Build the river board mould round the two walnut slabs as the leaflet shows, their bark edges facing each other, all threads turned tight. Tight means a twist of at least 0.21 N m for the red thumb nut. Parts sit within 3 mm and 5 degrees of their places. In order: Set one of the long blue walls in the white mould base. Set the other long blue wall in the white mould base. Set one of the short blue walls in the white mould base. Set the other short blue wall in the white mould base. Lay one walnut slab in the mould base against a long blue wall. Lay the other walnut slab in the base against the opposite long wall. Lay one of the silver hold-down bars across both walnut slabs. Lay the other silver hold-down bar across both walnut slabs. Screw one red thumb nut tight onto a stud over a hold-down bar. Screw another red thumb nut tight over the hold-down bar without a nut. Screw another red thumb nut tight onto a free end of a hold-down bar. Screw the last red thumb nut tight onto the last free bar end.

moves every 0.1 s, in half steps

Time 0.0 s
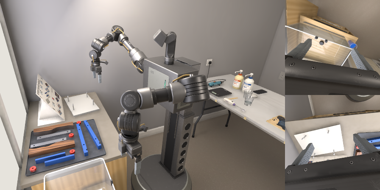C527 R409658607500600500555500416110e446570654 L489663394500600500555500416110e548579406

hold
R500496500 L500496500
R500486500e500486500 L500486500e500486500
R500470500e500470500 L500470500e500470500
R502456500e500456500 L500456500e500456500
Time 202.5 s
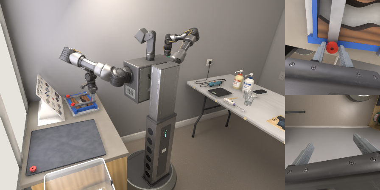C527 R564660717500600500422500438110e613572684 L395705610500600501444500583037e373597567

L500500500500430500500
L500498500500516500500
L498498501500588500500
L498498501501616502500
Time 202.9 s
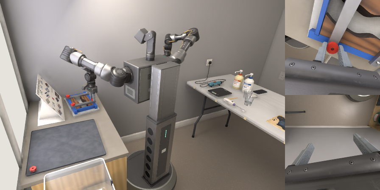C527 R564660717500600500422500438110e613573684 L395706610501600500439500579031e374595568

L498498501501624502492e505492507
L498498501501624502500
L498498501501624502500
L498498501501622502500
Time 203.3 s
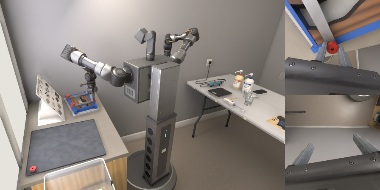C527 R564660717500600500422500438110e613572684 L395706610500600500518500598031e375593570

L498498501503624501500e502494499
L498498501503624501500
L498498501503622501500e502498499
L498498501503622501500e498502494
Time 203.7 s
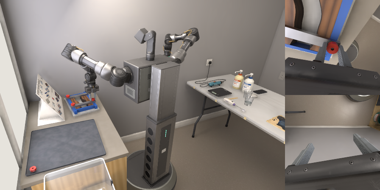C527 R564660717500600500422500438110e613572684 L395706610500600500585500553031e376592571

L498498501503622501500
L498498501503622501500e498502494
L498498501502622499500
L498498501500622500500e499500498
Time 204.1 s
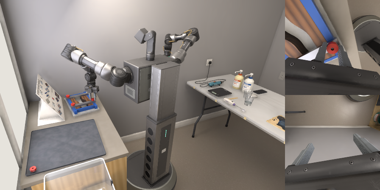C527 R564660717500600500422500438110e613572684 L395706610500600501596500473031e375592570

L498498501501622502500
L498498501501622502500e499500498
L498498501501622502500
L498498501503622501500e498502496
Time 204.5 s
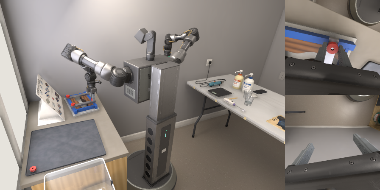C527 R564660717500600500422500438110e613572684 L395706610501600500546500411031e375592570

L498498501503624501500e498502496
L498498501503624501500
L498498501503598501500e502500499
L498498501503552501500
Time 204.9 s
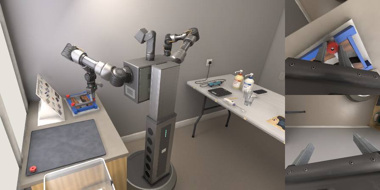C527 R564660717500600500422500438110e613572684 L395706610501600500469500405031e376592570

hold
hold
hold
L498498501503498501510
L498498501503486501506
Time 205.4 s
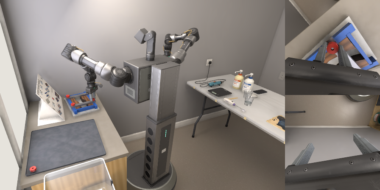C527 R564660717500600500422500438110e613573684 L395706610501600500463500407031e375592570

L498498501500448500500
L500500500500408500500
L500500500500386500500e492514490
L500500500500380500500
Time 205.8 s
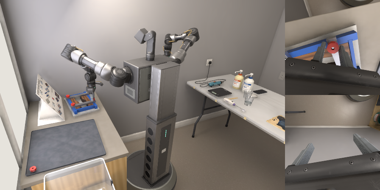C527 R564660717500600500422500438110e613573684 L395705610500600500513500401037e375593569

L500500500499378498500
L499502498500378500500
L500500500500378500500e492512490
L502500499500380500500
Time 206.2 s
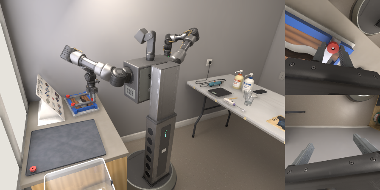C527 R564660717500600500422500438110e613572684 L395706610500600501582500442037e374595568

L500500500500380500500
L500500500500378500500
L500500500500378500500
L500500500500378500500
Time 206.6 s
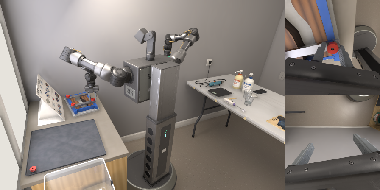C527 R564660717500600500422500438110e613572684 L395706610500600501598500520037e373596568

L500500500499378498500
L500498500499378498500e503494501
L499500498500378500500
L500500500500378500500
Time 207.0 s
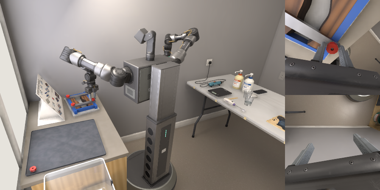C527 R564660717500600500422500438110e613573684 L395706610500600501552499586037e373596568

L502500499500378500500
L500500500499378498500
L499500498499378498500e500498500
L500500500500378500488
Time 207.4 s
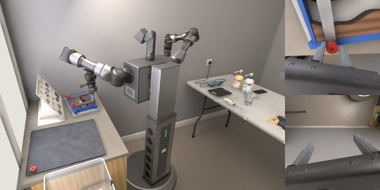C527 R564660717500600500422500438110e613572684 L395706610501600500472500596037e373597567

L500498500500380500500
L500500500499394498500
L500500500499470498500
L498500501500554500500
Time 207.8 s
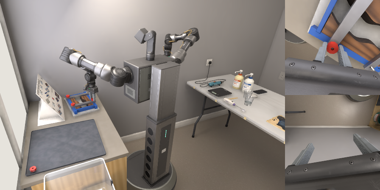C527 R564660717500600500422500438110e613572684 L395706610501600500422500563030e373597567

L498500501501608502500
L498500501501620502492
L498500501501624502500
L498500501501624502500
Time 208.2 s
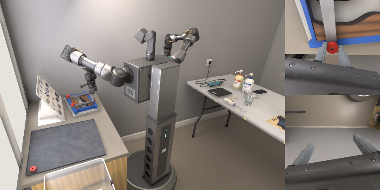C527 R564660717500600500422500438110e613572684 L395706610500600500487500599030e374594569

L498500501501622502500
L498500501501620502500e503494503
L500500500501622502500
L500500500503624501500e498502496
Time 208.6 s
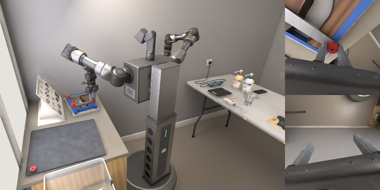C527 R564660717500600500422500438110e613573684 L395706610500600500564500577030e375592570

L500500500503624501500
L498500501500622500500e499502498
L498500501500622500500
L498500501500624500500e499502498
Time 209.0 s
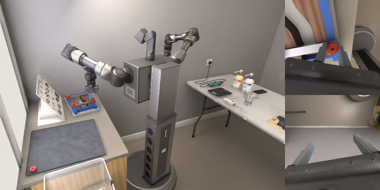C527 R564660717500600500422500438110e613573684 L395706610500600501600500504030e375592570

L498500501501622502500
L498500501501622502500e497502497
L498500501503622501500
L498500501503622501500e498502496
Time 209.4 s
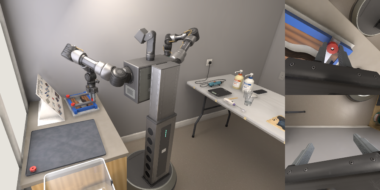C527 R564660717500600500422500438110e613572684 L395706610501600500571500429030e375592570

L498500501503622501500e499500498
L498500501501622502500e500500500
L498500501503622501500e499502498
L498500501503614501510e499502498
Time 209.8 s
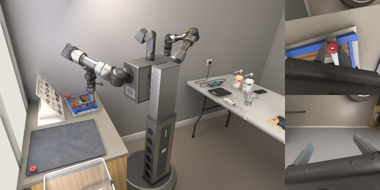C527 R564660717500600500422500438110e613573684 L395706610501600500495500400030e375592570

L498500501503572501507
L498500501501522502500
L498500501500458500500
L500500500500410500500e495508493
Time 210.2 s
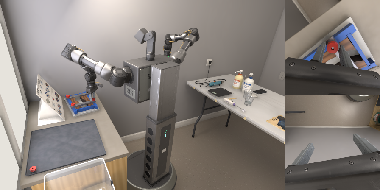C527 R564660717500600500422500438110e613572684 L395706610500600500474500403037e375592570

L502500499502384499500
L502500499500378500500
L500500500499378498500e492514490
L500500500499378498500
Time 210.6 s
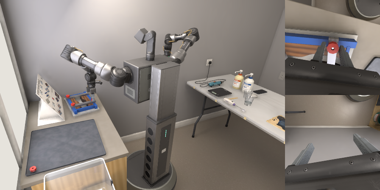C527 R564660717500600500422500438110e613572684 L395706610500600501551500414037e374594569

L499500498500378500500
L500500500500380500500
L500500500500380500500
L500500500500380500500
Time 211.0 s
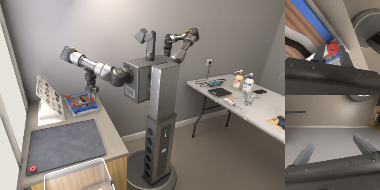C527 R564660717500600500422500438110e613572684 L395706610500600501598500479037e373596568

L500500500500378500500
L500500500499378498500
L500500500499378498500
L500500500500378500500
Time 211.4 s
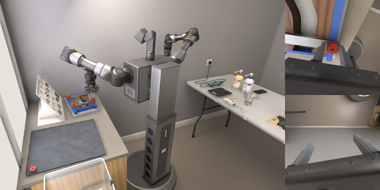C527 R564660717500600500422500438110e613572684 L395706610500600501582499558037e373597568

L500500500500378500500
L499500498500378500500e503494503
L499500498500378500500
L500498500499378498500
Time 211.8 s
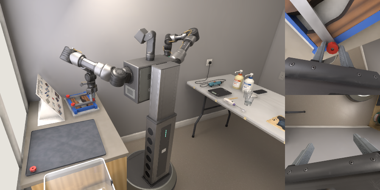C527 R564660717500600500422500438110e613573684 L395706610500600501513499599037e373596568

L501498502499378498500
L500500500499378498488
L499502498500378500500e502498504
L499500498500386500500
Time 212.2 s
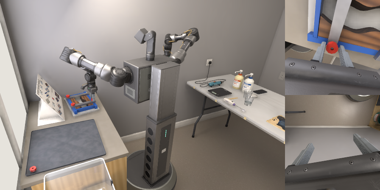C527 R564660717500600500422500438110e613572684 L395706610500600500436500577033e373597567

L500498500500424500500
L499498503500468500500
hold
L499498503500500500493
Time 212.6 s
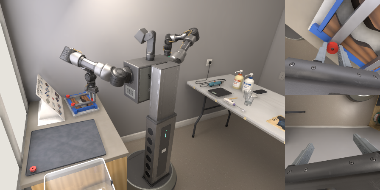C527 R564660717500600500422500438110e613572684 L395706609500600500414500551030e373596568

L499498503500500500504
R500500500
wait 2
L499498503500548500500
L499498503500592500500
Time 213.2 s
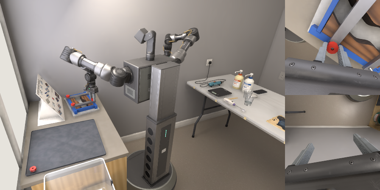C527 R564660717500600500422500438110e613572684 L395706610500600500424500566029e373596568

L498500501500620500500
L498500501501622502500e503492503
L498500501501624502500
L498498501503624501500
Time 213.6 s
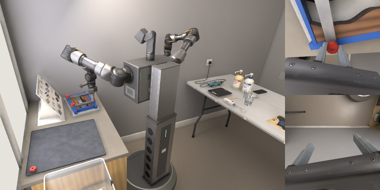C527 R564660717500600500422500438110e613573684 L395706610500600500497500600029e374594569

L498498501503622501500
L498498501503620501500e503496501
L498498501503622501500
L498498501503622501500e498502496
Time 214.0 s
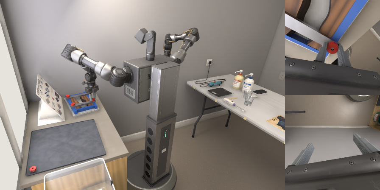C527 R564660717500600500422500438110e613572684 L395706610500600500570500571029e375593570

L498500501503622501500
L498500501503622501500e498500496
L498500501503622501500e498500496
L498500501503622501500
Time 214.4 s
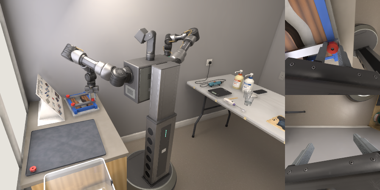C527 R564660717500600500422500438110e613572684 L395706610500600500600500497029e375593570

L498500501503622501500e502500499
L498500501501622502500e498500496
L498500501501622502500
L498498501501622502500e499500498
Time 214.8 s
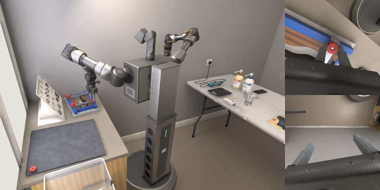C527 R564660717500600500422500438110e613573684 L395706610501600501566500425029e375592570

L498498501501620502500
L498498501503620501500e499502498
L498498501503620501500e499500498
L498500501503612501510e498502496
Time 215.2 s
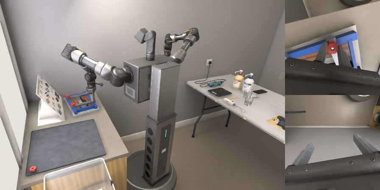C527 R564660717500600500422500438110e613572684 L395706610501600500491500400029e375593570

L498498501503574501508
L498498501501520502500
L498498501500456500500
L500500500500408500500e492512492
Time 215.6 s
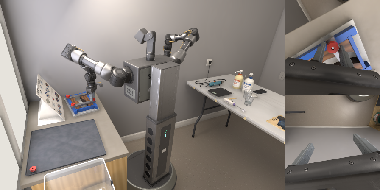C527 R564660717500600500422500438110e613573684 L395706610501600500488500401037e375592570

L500500500500382500500
L500502500500376500500
L500502500500378500500
L500500500500376500500e491512489
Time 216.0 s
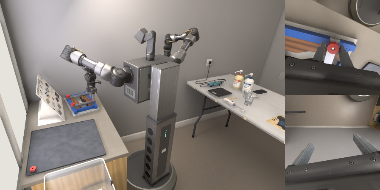C527 R564660717500600500422500438110e613572684 L395706610500600501565500424037e374594569

L502498499500378500500
L502500499500376500500
L499500498500378500500
L500500500500376500500
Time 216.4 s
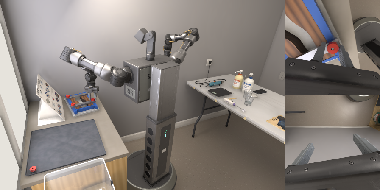C527 R564660717500600500422500438110e613572684 L395706610500600501600500497037e373596568

L500500500500378500500
L500500500499378498500
L500500500499376498500e503494503
L500500500500378500500
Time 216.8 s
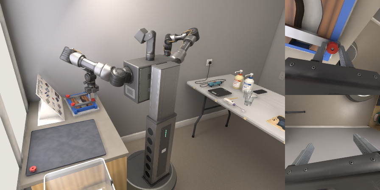C527 R564660717500600500422500438110e613572684 L395706610500600500569499572037e373597568

L500500500500376500500
L500498500500378500500
L500500500500376500500
L499500498500376500500e501498502
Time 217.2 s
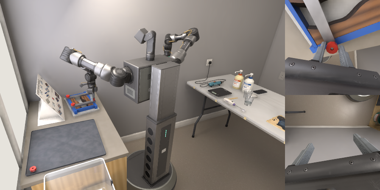C527 R564660717500600500422500438110e613572684 L395706610500600501494499600037e373597568

L499500498499376498500
L500500500499376498487
L500500500499376498500
L500500500500386500500e504494505
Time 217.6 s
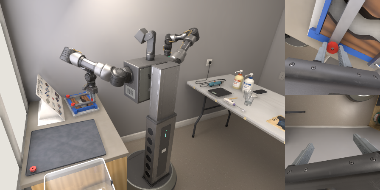C527 R564660717500600500422500438110e613572684 L395706610501600500422500562030e373597568

L498500501500424500500
hold
L498500501500494500491
L498500501500500500500
hold
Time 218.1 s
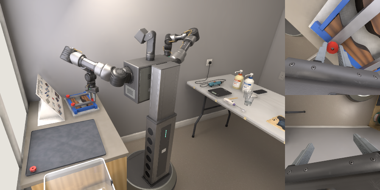C527 R564660717500600500422500438110e613573684 L395706610500600500409500542030e373596568

hold
hold
L498500501500542500500
L498500501500582500500
L498500501500606500500e505492507
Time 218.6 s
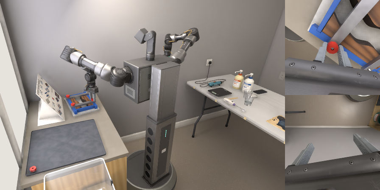C527 R564660717500600500422500438110e613572684 L395706610500600500422500563030e374595569

L498500501501608502500
L498500501501608502500
L498500501501608502500e504492505
L498500501501608502500
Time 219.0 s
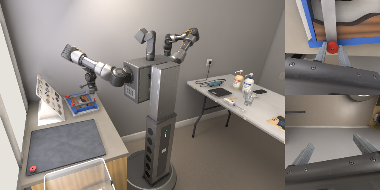C527 R564660717500600500422500438110e613572684 L395706610501600500483500599030e375593570

L498500501501606502500
L498500501503606501500e499500498
L500500500502606499500
L500500500502598499504e498502496
